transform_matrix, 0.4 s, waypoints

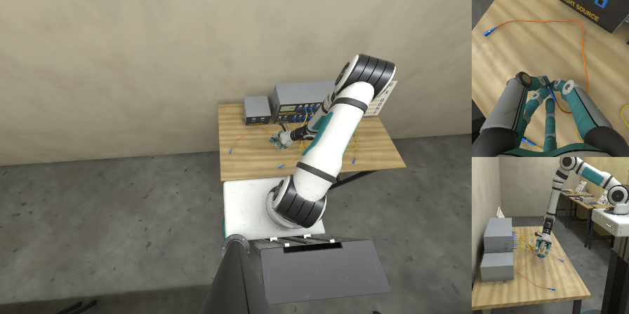R 493 -104 70, 29 51 -81, -16 -81 -56, 33, tips 0 -19 146, 9 -1 147, 17 22 141, -16 22 141, -8 -1 147. Base. Camera 2 180 950, 41 -3 -91, -8 -100 0
matrix: 0.945 -0.158 0.288 0.493 -0.290 -0.811 0.508 -0.104 0.153 -0.564 -0.812 0.070; gripper: 0.033; thumb: 0.000 -0.019 0.146; index: 0.009 -0.001 0.147; middle: 0.017 0.022 0.141; ring: -0.016 0.022 0.141; little: -0.008 -0.001 0.147
base: 0.000 0.000 0.000

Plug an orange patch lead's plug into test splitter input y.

matrix: 0.712 -0.518 0.475 0.512 -0.697 -0.607 0.382 -0.148 0.090 -0.603 -0.793 0.070; gripper: 0.032; thumb: 0.000 -0.018 0.146; index: -0.001 0.000 0.142; little: 0.001 -0.001 0.142
